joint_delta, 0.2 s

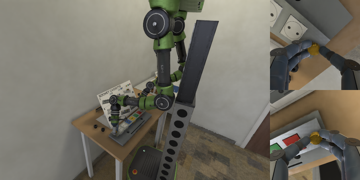R joints -32 -35 105 27 -39 136, 220 -100 868, -2 -3 -100, -51 -86 3, 17, tips 0 -17 144, 12 17 146, -12 16 145. L joints -2 -19 96 -34 -95 -61, 290 269 868, 1 -3 -100, -40 91 -3, 14, tips 0 16 144, 12 -15 146, -12 -16 146. Torso joints 834. Base. Camera -80 851 1568, 34 -82 -46, -91 -41 6

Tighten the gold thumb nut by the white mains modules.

R577520494619325174504t500498500i500503500m500503500 L484464526452638338486t500490497i500508498m500510497 B500500500
